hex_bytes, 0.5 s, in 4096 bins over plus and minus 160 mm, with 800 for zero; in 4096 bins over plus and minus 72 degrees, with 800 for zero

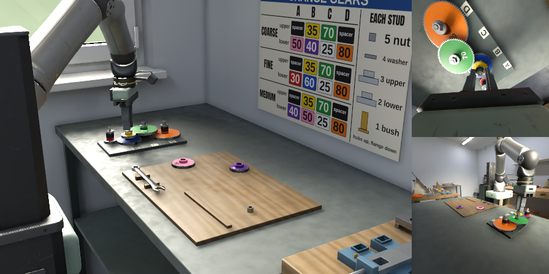R -243 436 1437, 0 100 0, -12 0 -99, 21. Base. Camera 506, 0 32 95, 100 1 0

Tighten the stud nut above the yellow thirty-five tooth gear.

8038017F980180040CCED800800800
